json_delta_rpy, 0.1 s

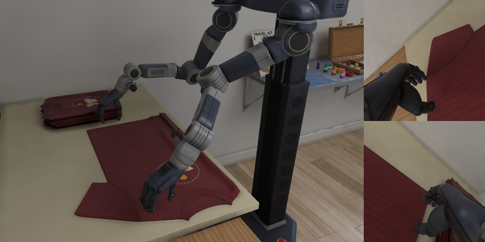R 603 -296 854, 2 0 -100, 100 0 2, 54, tips 15 12 124, 21 81 125, 4 81 125, -13 82 122, -27 84 109. L 605 309 853, 2 0 -100, -100 0 -2, 55, tips 15 -12 125, 21 -82 125, 4 -82 125, -12 -82 122, -28 -84 109. Base. Camera 867 1030 1505, -38 -81 -45, -91 42 0

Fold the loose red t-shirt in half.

{"right": {"position": {"x": 0.3, "y": -0.1, "z": -3.4}}, "left": {"position": {"x": 0.3, "y": -0.6, "z": -4.0}}}
